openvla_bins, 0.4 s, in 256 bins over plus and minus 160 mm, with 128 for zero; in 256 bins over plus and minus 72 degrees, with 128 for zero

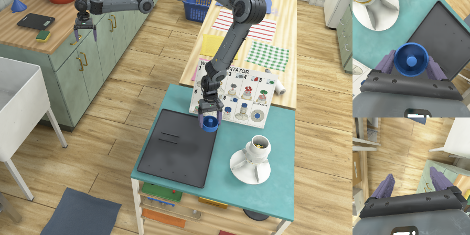R -538 -472 1770, -7 76 65, -99 5 -16, 94. L 161 26 1413, 4 88 48, -97 14 -18, 79. Base. Camera 1238, 4 -66 -75

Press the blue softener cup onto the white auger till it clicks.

128 128 128 128 128 128 255 193 138 76 129 118 117 188 128 128 128
